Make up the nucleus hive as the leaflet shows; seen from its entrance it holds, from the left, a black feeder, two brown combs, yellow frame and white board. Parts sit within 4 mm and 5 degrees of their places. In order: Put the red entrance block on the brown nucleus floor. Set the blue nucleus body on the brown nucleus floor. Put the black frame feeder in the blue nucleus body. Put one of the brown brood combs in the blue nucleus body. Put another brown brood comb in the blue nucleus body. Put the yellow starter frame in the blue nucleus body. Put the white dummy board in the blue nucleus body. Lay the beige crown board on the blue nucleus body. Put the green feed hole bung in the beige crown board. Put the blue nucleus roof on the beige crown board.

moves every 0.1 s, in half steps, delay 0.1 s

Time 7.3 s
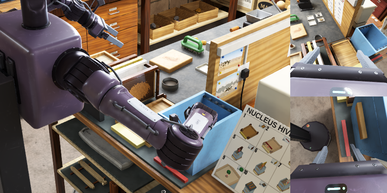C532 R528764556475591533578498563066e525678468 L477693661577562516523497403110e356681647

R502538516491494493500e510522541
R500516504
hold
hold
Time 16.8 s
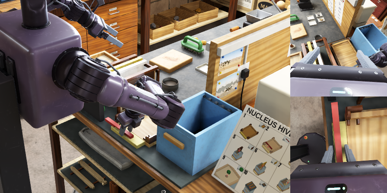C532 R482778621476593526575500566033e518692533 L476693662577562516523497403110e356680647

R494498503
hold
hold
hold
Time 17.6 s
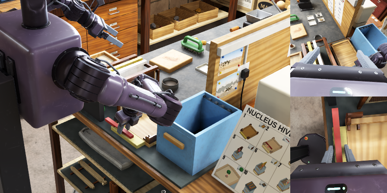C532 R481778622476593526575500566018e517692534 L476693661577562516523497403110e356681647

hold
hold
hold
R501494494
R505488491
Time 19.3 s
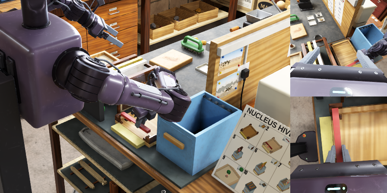C532 R499770621476593526575501566017e523685531 L477693661577562516523497403110e356681647

hold
hold
R502502496500500498500
R501508494498500496500
R501512494495500494500
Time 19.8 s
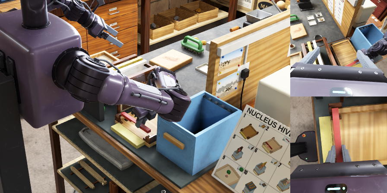C532 R499771621477594526575500566017e523685532 L476693661577562516523497403110e356680647

R501514494495500494500
R500512496
R498512498e489510507
R498510500
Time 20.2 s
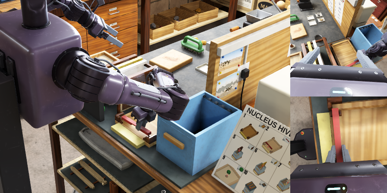C532 R499774621480595523575500566017e521687534 L476693661577562516523497403110e356680647

R498508498502500502500
R500508498
R500512496504500504500
R500512496504500504500
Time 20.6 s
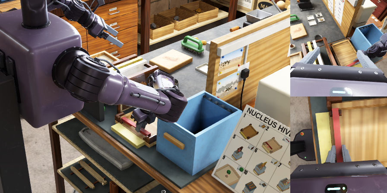C532 R499776621479595524575500566017e521688533 L476693661577562516523497403110e356680647

R500510496504500504500
R502506498504500504500
R502504498
hold
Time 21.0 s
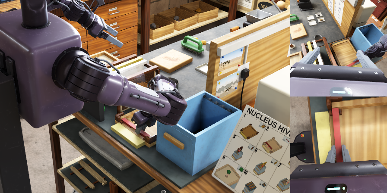C532 R499778621476593527575500566017e521689532 L476693661577562516523497403110e356680647

hold
R500502496502500500515
hold
R500502496500500500500
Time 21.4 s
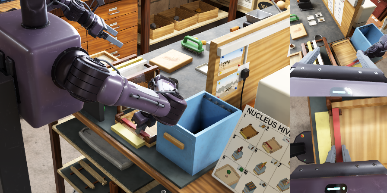C532 R499778621476593528575500566017e521689531 L476693661577562516523497403110e356680647

hold
hold
R500500498
R500496498
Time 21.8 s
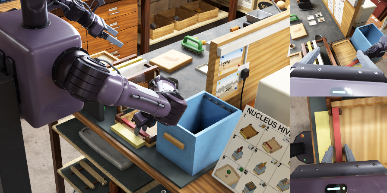C532 R499779621476593527575500566032e521689532 L477693661577562516523497403110e356680647

R500488496
R500476496500500500510
R500456498502506500500
R502436500502512500500
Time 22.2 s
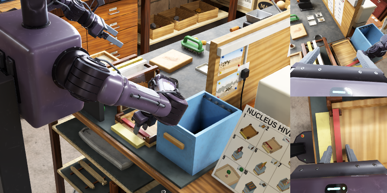C532 R499775621476593528575500566042e522688530 L476693661577562516523497403110e356680647

R502420498502522500500
R500408500504530500500
R502404500504534500500
R504406498504536502500
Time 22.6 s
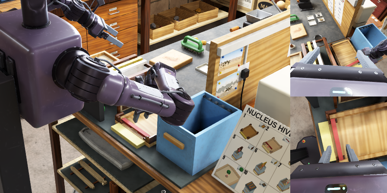C532 R499754622484592535588498548042e527684525 L477693661577562516523497403110e356680647

R506410497504536502500
R514416495504534500500 L502500496500500500460
R525430487504534500500 L511504491500498502460
R538444480504536500500e518470484 L524512481498494502460
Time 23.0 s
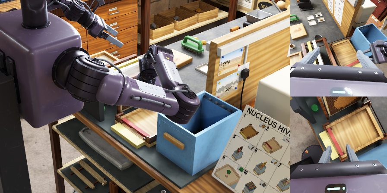C532 R502738621492591541597497526042e530679522 L477693661577562516523497403110e358681647

R551458473504536500500e521468474 L545524469499490506500
R565472465504534500500 L564536457497486508460e595528525
R576486460504534502500 L577540450497484508460e611522521
R584494457504536502500 L581542448497484510465e617508520
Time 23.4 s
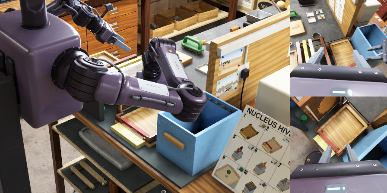C532 R516730614505590544600497495042e534675513 L491701653571567522533496406063e376686652

R586498453504536500500 L579542446497484510500e616492518
R586498453504534500500 L575544446495484511500e618480512
R584498453504534500500 L575544446495484511500e621472506
R586498453504536498500 L575544446497484510500e622470494
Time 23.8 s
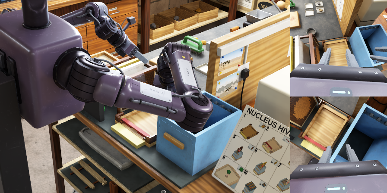C532 R533730606515588544596497472042e535673501 L506709643563572527543496410042e402682655

R586498455504536498500 L577544448497482510500e620484476
R586498455504534500500 L577542448495482511500
R586498453504534500500 L575544448495484509500
R584496453504536500500 L573544448497484508500
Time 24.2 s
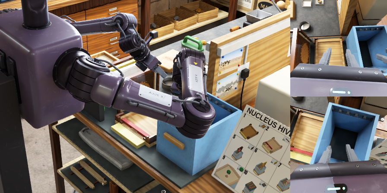C532 R553730596527587541585498447042e535671492 L524719633553578533555498417042e427680646

R580498456504534500500 L571540451497484508500
R572498460504530500500 L566536453495486509500e579500428
R553496470502522498500 L547528465495490507500e554502440
R530496483502514498500 L526518479496492504500
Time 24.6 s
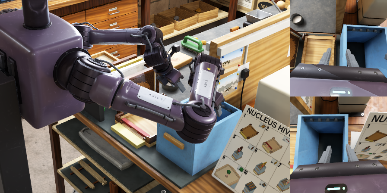C532 R571730586537586535570500428042e535670487 L540728622544582537564500423042e444680631

R509496493 L507508493
R498498498500502500500
hold
L496498498
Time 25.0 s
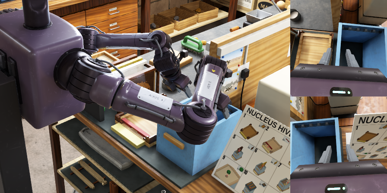C532 R574729585538586534566500425042e535670487 L543730621542583537566500425042e445680630

hold
hold
R496498500 L496498498
R492498503 L494496497
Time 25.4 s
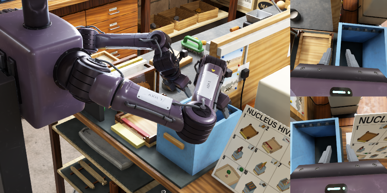C532 R574730585538586534566500425042e535670487 L543730620542583537566500425042e446680629

R492498503
hold
hold
hold
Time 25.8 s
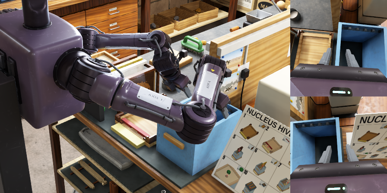C532 R573730585538586534566500425042e535670487 L543730620542583537566500425042e446680629

R498506498 L496506500
R498514500 L496514502
R500524500 L498524502
R500532502500502498500 L498534502
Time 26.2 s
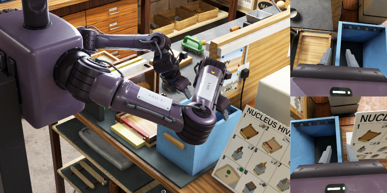C532 R574733585538586534566500425042e534671487 L543733620542583537566500425042e445681630

R498538500 L496540500
R496540500 L496540500
R496540500 L496538500
R498536498 L496534500
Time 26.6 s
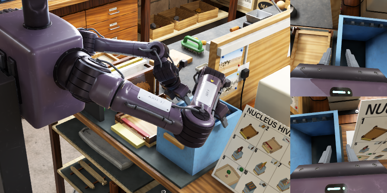C532 R574742585539586534566500425042e533674487 L543742620542583537566500425042e444682630

R498524498 L496524500
R496514500 L496514498
R496506500
R496500500
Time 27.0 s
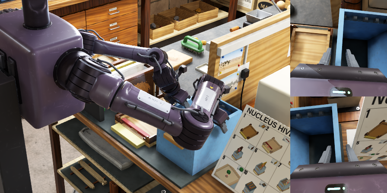C532 R574747585539586534566500425042e533676487 L543746620542583537566500425042e443683630

L496498500
R496496500500500500460 L496498500500500500460
R496496500500500500460 L496498500500500500460
R498498500500500500460 L496498498500500500460
R498498500
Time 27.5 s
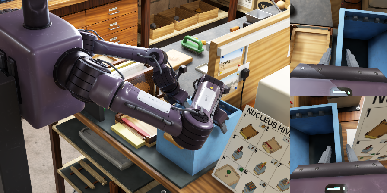C532 R574746585539586534566500425034e533676487 L543746620542583537566500425042e443683630

R496498500500500500466
L496498500500500498470
hold
hold
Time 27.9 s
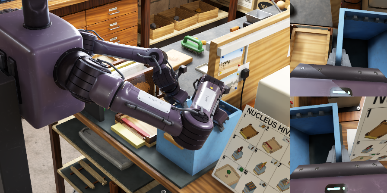C532 R574747585539586534566500425014e533676487 L543746620542583537566500425014e443683630

R498496498 L496496500500500500500
R496484498 L496484500
R496468498 L496468500
R498442500 L496442502
R492424501 L490424503
R485424510 L483424510
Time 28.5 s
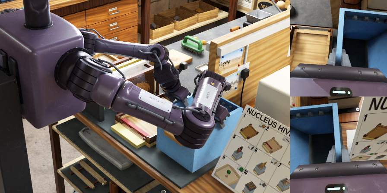C532 R574739585538586533566500425014e534673487 L543739621541583536566500425014e444682630

R476436521 L476436521
R465454536 L466452538
R457468549 L455468549
R448482558 L446482558
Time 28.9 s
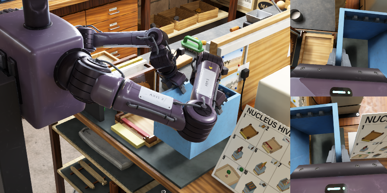C532 R567728593539586533566500425014e535671495 L536727628542583537566500425014e440681636

R442490562 L440490562
R438496563 L436494565
R438496563 L438494563
R440496560 L440496560
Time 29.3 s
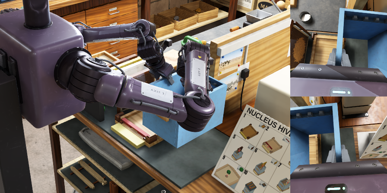C532 R555727607539586533566500425014e535674510 L524727642542583537566500425014e427682645

R442500560 L440498560
R440504560 L440504562
R442508560 L440508562
R444510558 L442510558
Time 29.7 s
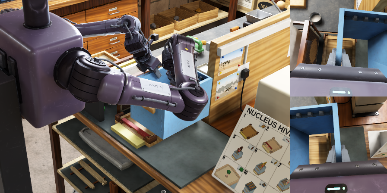C532 R544729619539586533566500425014e531675525 L513729654542583537566500425014e411682653

R449510551 L447510552
R461508536 L461506536
R476504519 L476502521
R490498503 L488498505
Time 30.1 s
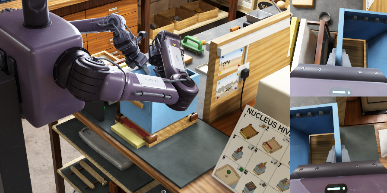C532 R534732631539586533566500425014e527676534 L503732666542583537566500425014e400681655

hold
hold
hold
R498500496 L496500498
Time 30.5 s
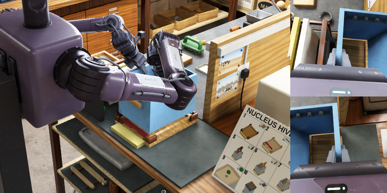C532 R534732631539586534566500425014e527676535 L503732666542583537566500425014e400681655

R500506496 L496506496500498500500
R500512496 L498512496
R501514494502500498500 L499514494
R499516494 L497514494
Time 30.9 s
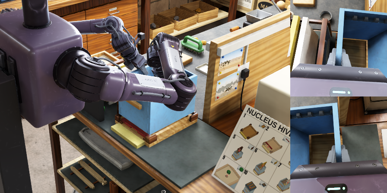C532 R534735631539586534566500425014e526677534 L503735666542583537566500425014e399682655

R499514494 L497514494
R500512496500500500500 L498510496
R502506496 L500504498
R500498496
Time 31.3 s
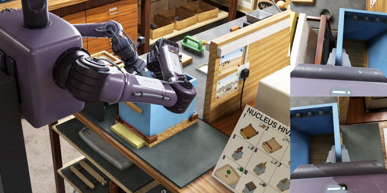C532 R534738631538586534566500425014e526678533 L503738666542583537567500425014e399683655

hold
L498498496
hold
R500500496500500500521 L498500496500500500521
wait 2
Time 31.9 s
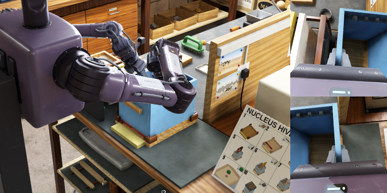C532 R534738631539586534566500425014e526678533 L503738666542583537566500425014e399683655

hold
hold
hold
hold
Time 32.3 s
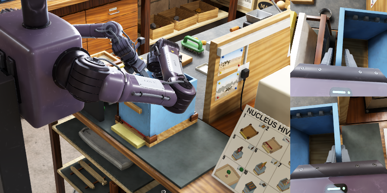C532 R534739631539586534566500425025e526678533 L503739666542583537566500425035e399683655

hold
hold
R498490496 L498490496
R498480496 L498482498
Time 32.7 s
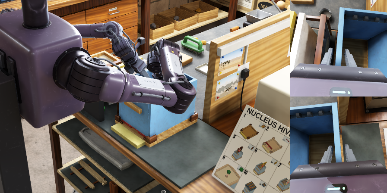C532 R534738631539586534566500425035e526678533 L503738666542583537566500425035e399683655

R498466496 L500468498
R498456496 L500456496500500500505
R500446498502496498500 L494452497500496500500
R500440498502490498500 L486456497500490500500
